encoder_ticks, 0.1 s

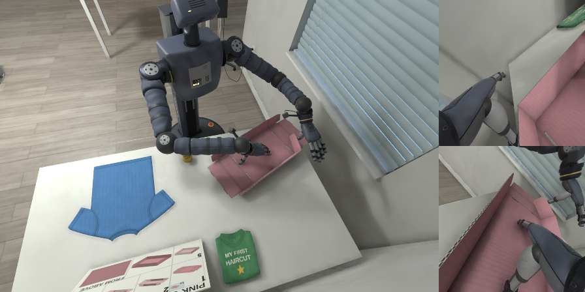R joints 73 18 -78 79 91 -62 -33, 544 47 781, 1 -1 -100, 5 100 -1, 96, tips 2 -29 113, 25 135 106, 3 143 112, -16 136 106, -37 122 88. L joints 48 44 -35 92 48 -57 13, 678 263 847, 30 -8 -95, -91 27 -31, 96, tips 8 29 114, 25 -137 104, 4 -144 110, -17 -139 104, -37 -122 87. Torso joints 552. Base. Camera 856 -404 1677, -42 32 -85, 54 84 5
2877,2256,1166,2949,3085,1345,1671,96,2,-29,113,25,135,106,3,143,112,-16,136,106,-37,122,88,2592,2546,1646,3092,2596,1403,2195,96,8,29,114,25,-137,104,4,-144,110,-17,-139,104,-37,-122,87,552,0,0,2048

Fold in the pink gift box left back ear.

2873,2246,1158,2923,3085,1338,1661,96,-1,-26,114,26,135,106,-1,137,117,-16,136,106,-37,121,88,2597,2526,1638,3106,2568,1384,2224,96,9,29,114,25,-137,104,4,-143,110,-17,-139,104,-37,-121,87,551,0,0,2048
